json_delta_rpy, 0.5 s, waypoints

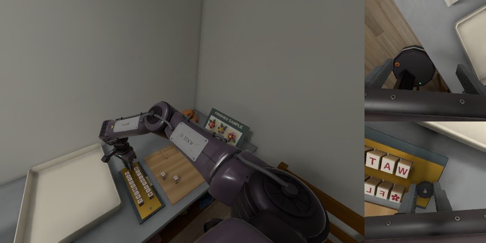R 641 -227 42, 0 0 -100, 97 23 0, 27. L 444 268 291, 0 0 -100, 67 -75 0, 110. Base. Camera 115 -65 668, 54 -61 -58, -75 -66 0

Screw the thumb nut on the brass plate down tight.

{"right": {"position": {"x": -0.4, "y": -0.3, "z": 0.0}, "rotation": {"roll": -0.1, "pitch": 0.0, "yaw": -27.7}, "grip": 0.00}, "left": {"position": {"x": 0.0, "y": 0.1, "z": 0.0}, "rotation": {"roll": 0.1, "pitch": 0.0, "yaw": 0.0}}, "base": {"forward": -0.2, "left": 0.0, "turn_left": 0.0}}
